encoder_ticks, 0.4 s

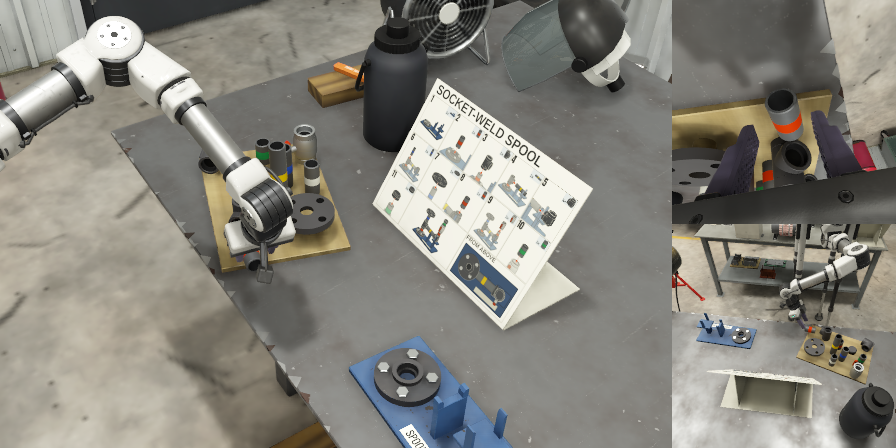R joints -12 104 113 105 92 94 19, 676 -176 72, 16 48 -86, -94 33 0, 48. Torso joints 616. Base. Camera 118 -1069 1045, 48 58 -66, 76 -65 -1
1906,3234,3328,3241,3091,3112,2270,48,616,0,0,2048

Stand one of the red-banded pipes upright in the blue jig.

1900,3225,3338,3241,3103,3102,2272,48,616,0,0,2048
